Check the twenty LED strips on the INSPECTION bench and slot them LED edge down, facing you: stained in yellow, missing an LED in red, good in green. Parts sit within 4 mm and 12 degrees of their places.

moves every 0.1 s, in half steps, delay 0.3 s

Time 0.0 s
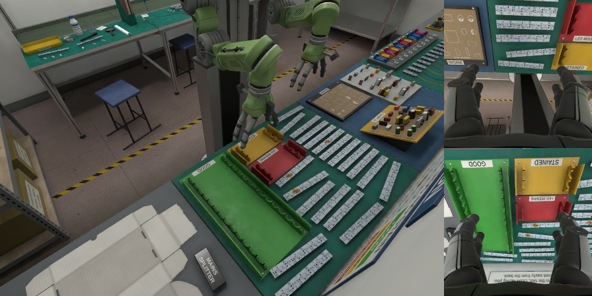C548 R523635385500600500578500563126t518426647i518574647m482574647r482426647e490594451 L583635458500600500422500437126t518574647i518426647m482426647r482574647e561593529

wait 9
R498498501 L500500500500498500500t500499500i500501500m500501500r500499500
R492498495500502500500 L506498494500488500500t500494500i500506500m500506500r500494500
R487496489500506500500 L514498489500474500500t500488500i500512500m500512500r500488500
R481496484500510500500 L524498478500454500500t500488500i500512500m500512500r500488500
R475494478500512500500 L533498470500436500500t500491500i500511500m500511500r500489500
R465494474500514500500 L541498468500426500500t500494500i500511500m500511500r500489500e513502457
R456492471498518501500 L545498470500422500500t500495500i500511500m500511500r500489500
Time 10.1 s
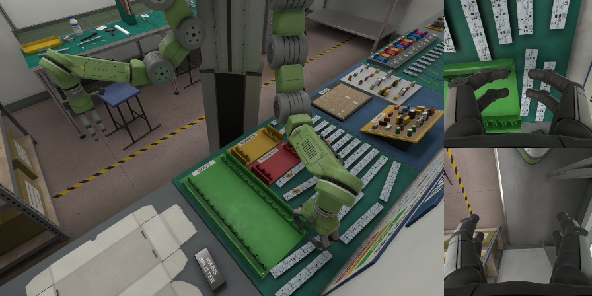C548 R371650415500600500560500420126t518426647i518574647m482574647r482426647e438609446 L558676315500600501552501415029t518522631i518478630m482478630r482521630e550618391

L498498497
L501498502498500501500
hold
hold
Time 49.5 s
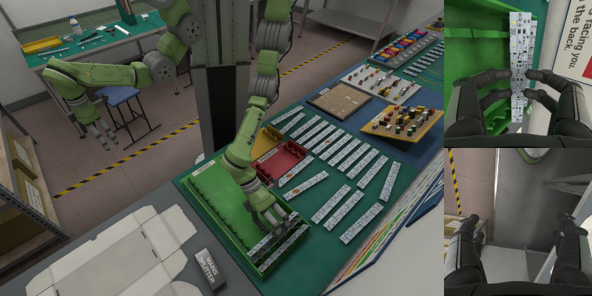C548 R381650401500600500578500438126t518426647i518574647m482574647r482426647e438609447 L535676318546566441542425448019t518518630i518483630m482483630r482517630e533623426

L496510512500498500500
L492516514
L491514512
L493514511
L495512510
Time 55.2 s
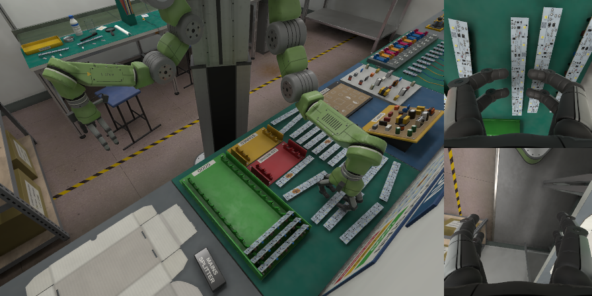C548 R381650401500600500578500438126t518426647i518574647m482574647r482426647e438609447 L589684348500600500564500423028t518522630i518478630m482478630r482522631e562617420

hold
hold
hold
hold
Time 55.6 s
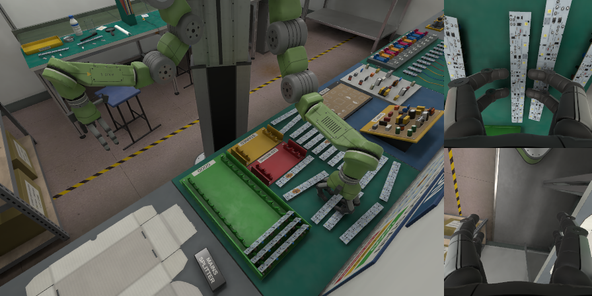C548 R381650401500600500578500438126t518426647i518574647m482574647r482426647e438609447 L589688348500600500564500423028t518522630i518478630m482478630r482522631e562618420

hold
L501500502t500495500i500505500m500505500r500495499
L502502503
Lr500495500
Lt500502500m500505500r500495500
Lt500501500i500502499m500502499r500498499
Lt500498498i500505497m500505497r500495497
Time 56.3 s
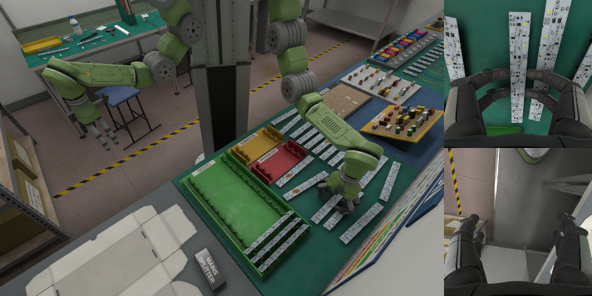C548 R381650401500600500578500438126t518426647i518574647m482574647r482426647e438609447 L589688348500600500564500423022t518518630i518481630m482481630r482519630e562618420

hold
L501498502t500498499i500505498
L501488502i500504499m500504499
L501472502
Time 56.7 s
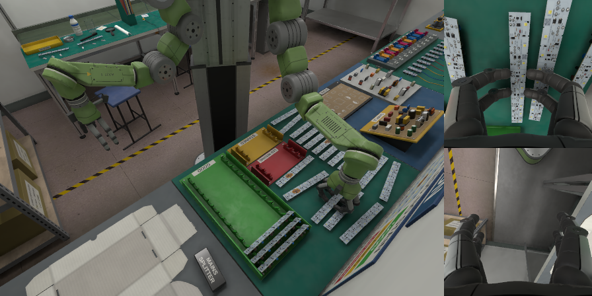C548 R381650401500600500578500438126t518426647i518574647m482574647r482426647e438609447 L590688348500600500564500423021t518519630i518482630m482482630r482518630e562618420

L500442500
L496418500500504500500
L485410495499520498500e495494496
L472416489496538498500e490494492
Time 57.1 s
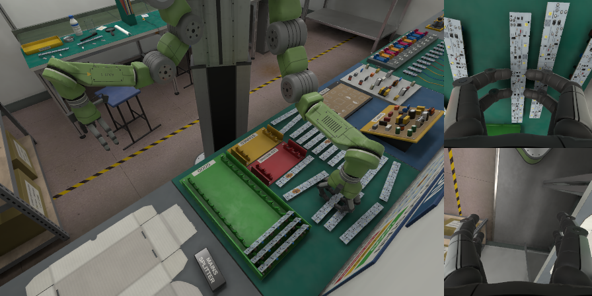C548 R381650401500600500578500438126t518426647i518574647m482574647r482426647e438609447 L590685348500600500564500423019t518518630i518483630m482483630r482517630e562618420

L456442482497560495500e482496494
L446470477496576493500
L441492477496582490500
L441498477495582489500
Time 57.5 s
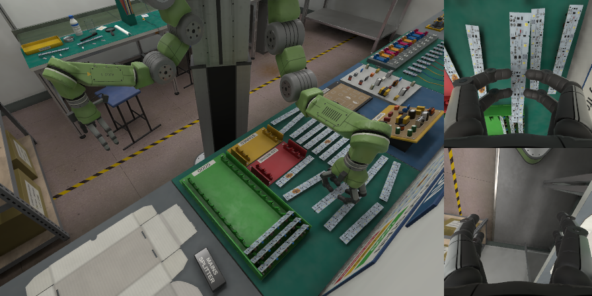C548 R381650401500600500578500437126t518426647i518574647m482574647r482426647e438610447 L587669347501600498553498415019t518518630i518483630m482483630r482518630e560617420

L441498477493582485500
L441498477494582483500
L441500480495580480500
L443498479494580478500
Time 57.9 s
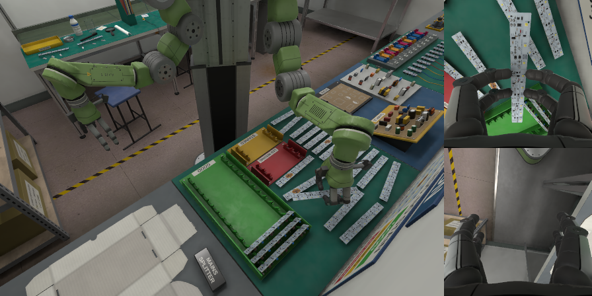C548 R381650401500600500578500438126t518426647i518574647m482574647r482426647e438610447 L575665342506600493500494400019t518518630i518483630m482483630r482518630e555617420

L443500479494578475500
L443500479497578472500
L443500479497576469500
L444500478498576466500
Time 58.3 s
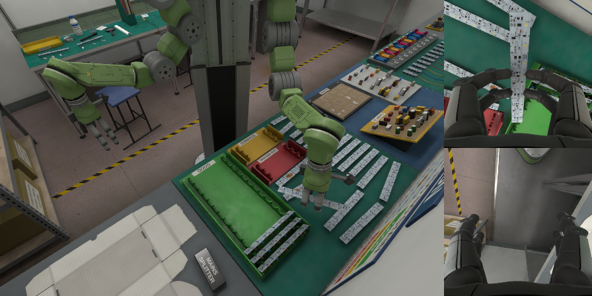C548 R381650401500600500578500438126t518426647i518574647m482574647r482426647e438610447 L563665337514598484444494418019t518518630i518483630m482483630r482518630e549618423

L445500480500574462500
L444500481501572460500
L444500481502570457500
L444500481502568454500
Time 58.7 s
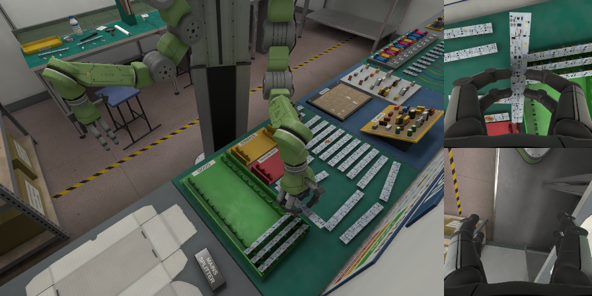C548 R381650401500600500578500438126t518426647i518574647m482574647r482426647e438610447 L552665331523593472409510459019t518518630i518483630m482483630r482518630e543619425

L445500480503564451500
L445502480505562447500
L445504480508560444500
L448510480509556445500
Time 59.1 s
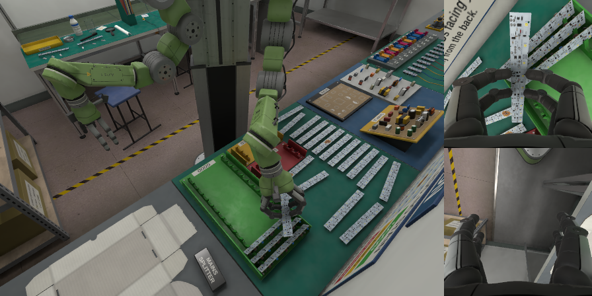C548 R381650401500600500578500438126t518426647i518574647m482574647r482426647e438610447 L541665327532586461407536502019t518518630i518483630m482483630r482518630e538620427

L460532485507542458500
L474552492506528471500
L489552497502514485500
L498538501
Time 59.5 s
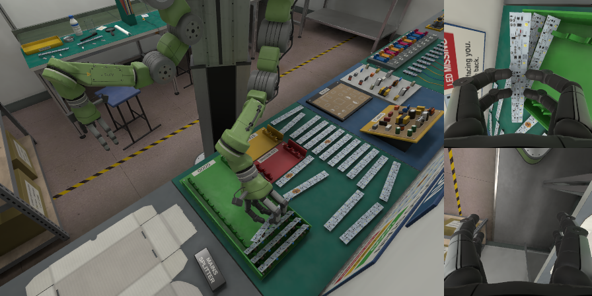C548 R381650401500600500578500438126t518426647i518574647m482574647r482426647e438610447 L529666322544572446442569544019t518518630i518483630m482483630r482518630e531619427

L502520503
hold
L502500503499500503500
hold
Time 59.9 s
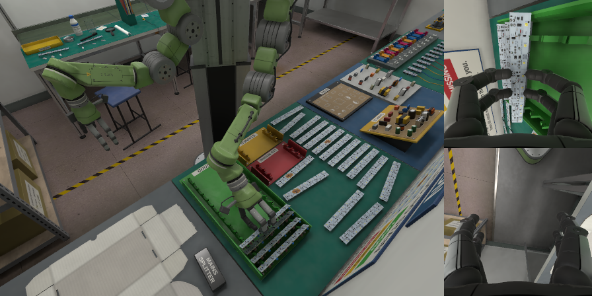C548 R381650401500600500578500438126t518426647i518574647m482574647r482426647e438610447 L525675320547567442459575552019t518518630i518483630m482483630r482518630e529619425

L503498501
hold
hold
hold
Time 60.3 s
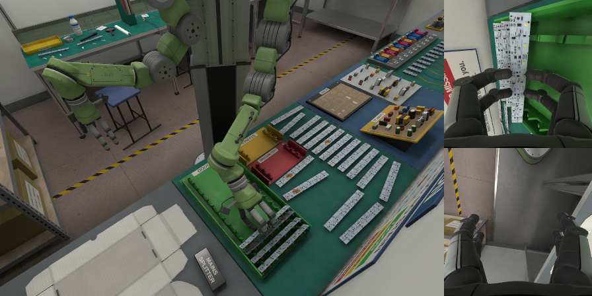C548 R381650401500600500578500438126t518426647i518574647m482574647r482426647e438610447 L525677320546567442458574552019t518518630i518483630m482483630r482518630e529620425

hold
hold
L504498502
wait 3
L500504507501500502500
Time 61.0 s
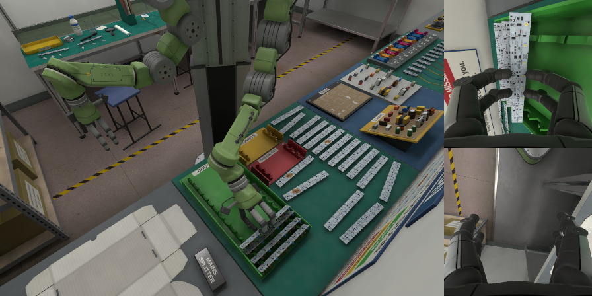C548 R381650401500600500578500438126t518426647i518574647m482574647r482426647e438610447 L525677320546567442458574552019t518518630i518483630m482483630r482518630e529620425

L500510512504500502500
L498514515
L495514515
L494514513
L495512510i500504498
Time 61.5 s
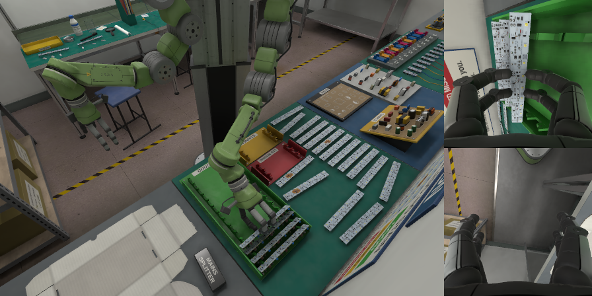C548 R381650401500600500578500438126t518426647i518574647m482574647r482426647e438610447 L525678321546568443458573553019t518518630i518483630m482483630r482518630e529620426

L498506508
Lt500499500
L500500504
hold
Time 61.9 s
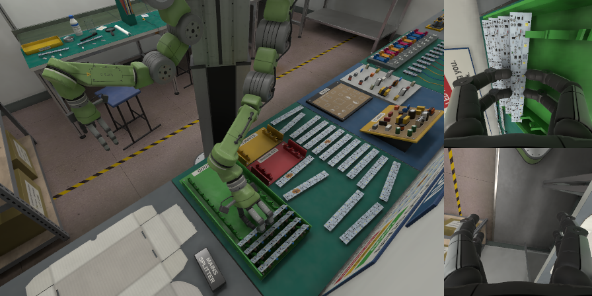C548 R381650401500600500578500438126t518426647i518574647m482574647r482426647e438610447 L524680323546568443457573553019t518518630i518483630m482483630r482517630e529620427

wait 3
Li500502499m500502499r500498499
L501500506t500501500i500501500m500501500r500499500
Li500499500m500499500r500501500
Lt500502500i500498500m500498500r500502500
L497492511t500503500i500497500m500497500r500503500
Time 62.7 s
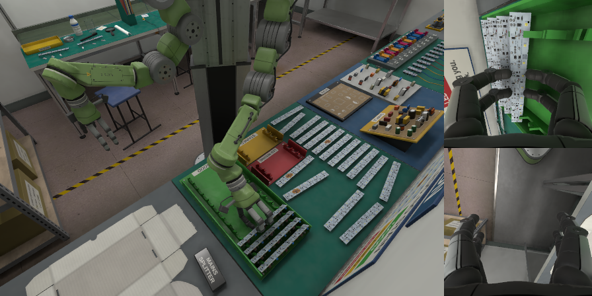C548 R381650401500600500578500438126t518426647i518574647m482574647r482426647e438610447 L524681324546568443457573553019t518518630i518483630m482483630r482517630e529621427

L492478514i500497500m500497500r500504500
L492454514498498504500
L497438514496492509500
L517448513492474526500t500501501i500499500m500499500
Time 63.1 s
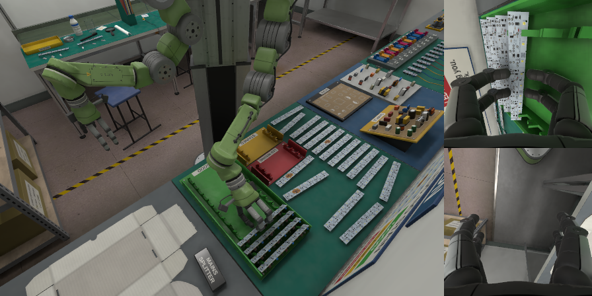C548 R381650401500600500578500438126t518426647i518574647m482574647r482426647e438610447 L523680325546569443457573554024t518520630i518480630m482481630r482519630e529621428

L537468510486454542500
L548484510482444551500
L548488510482442551500
L549492512485440549500
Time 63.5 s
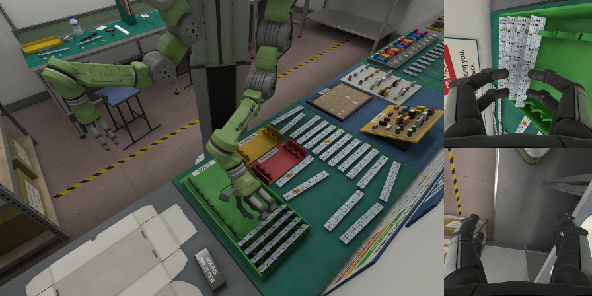C548 R381650401500600500578500438126t518426647i518574647m482574647r482426647e438610447 L523671327544571445447570548027t518521630i518479630m482479630r482521630e531621431

L548492510487438548500
L548494510488436545500
L548496510489436544500
L548498510491434543500
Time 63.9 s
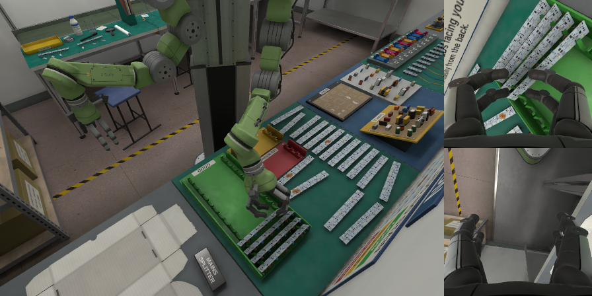C548 R381650401500600500578500438126t518426647i518574647m482574647r482426647e438610447 L534668330537581454410544506028t518522631i518478630m482478631r482522630e535622432

L548498510492432540500
L548498510494432536500
L548498510496432535500
L548498510498430534500
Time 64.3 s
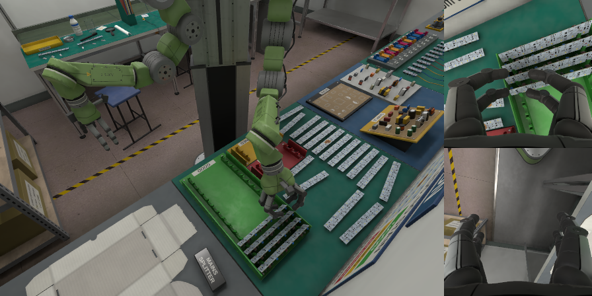C548 R381650401500600500578500438126t518426647i518574647m482574647r482426647e438610447 L543668332529588463409513460028t518522631i518478630m482478631r482522630e539622430

L548498510499428533500
L549498512500428531500
L551498511501428528500
L557502512504426526500
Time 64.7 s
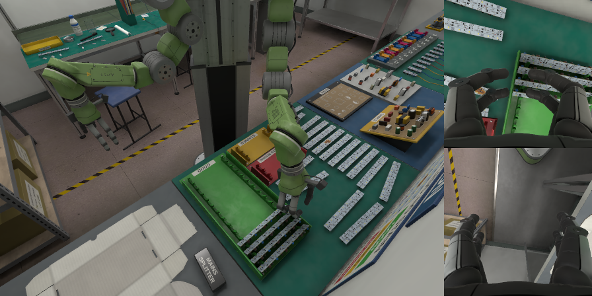C548 R381650401500600500578500438126t518426647i518574647m482574647r482426647e438610447 L552668333522594472434494425028t518522631i518478630m482478631r482522630e543621427

L559502513506426525500
L565506514506424522500
L570508516507426519500
L579512517510430517500
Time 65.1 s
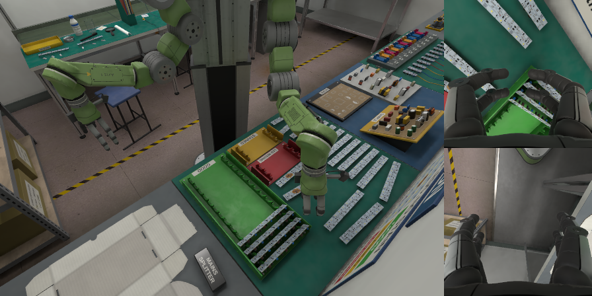C548 R381650401500600500578500438126t518426647i518574647m482574647r482426647e438610447 L562668336514598483483485403028t518522631i518478630m482478631r482522630e548619422

L583514517509436515500
L581518518508450509500
L574520518506464506500
L567522518504478502500
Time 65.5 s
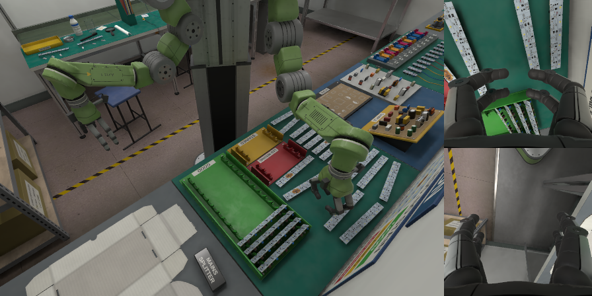C548 R381650401500600500578500438126t518426647i518574647m482574647r482426647e438610447 L579671339504600495542494409028t518522631i518478630m482478631r482522630e556616417

L560520515503488501500
L548516513
L534510510
L518506506
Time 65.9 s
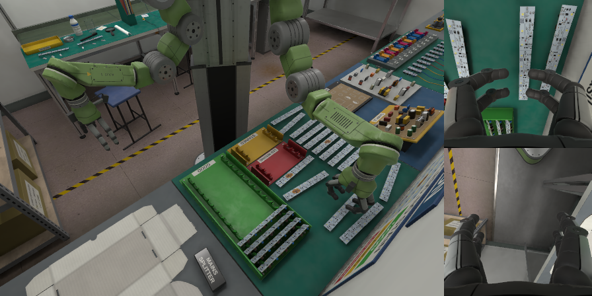C548 R381650401500600500578500438126t518426647i518574647m482574647r482426647e438610447 L592675342500600500561499421028t518522631i518478630m482478631r482522630e564613414

hold
hold
hold
hold
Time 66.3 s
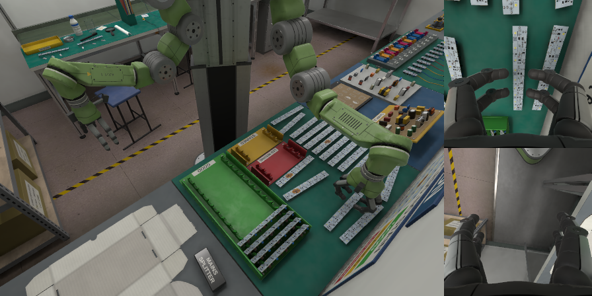C548 R381650401500600500578500438126t518426647i518574647m482574647r482426647e438610447 L600678343500600500563500422028t518522631i518478630m482478631r482522630e567612413

hold
hold
L498498501
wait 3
L497510499
L493522497498498501500
L492534495
L494538494
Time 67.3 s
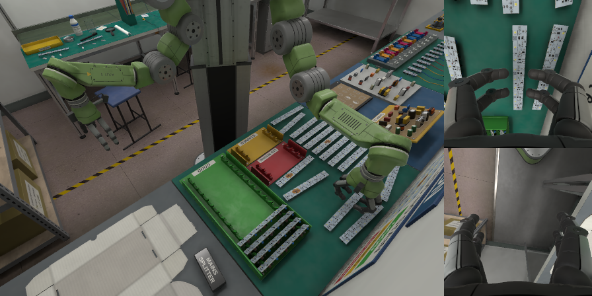C548 R381650401500600500578500438126t518426647i518574647m482574647r482426647e438610447 L600678343500600500563500422028t518522631i518478630m482478631r482522630e567612413

L496534498
L498526501
hold
hold
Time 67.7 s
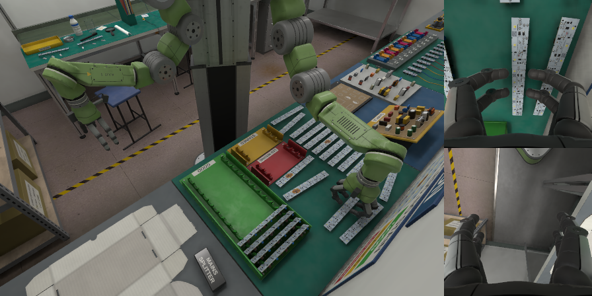C548 R381650401500600500578500438126t518426647i518574647m482574647r482426647e438610447 L598684342500600500563500423028t518522631i518478630m482478631r482522630e567612412

L501498502
hold
hold
hold
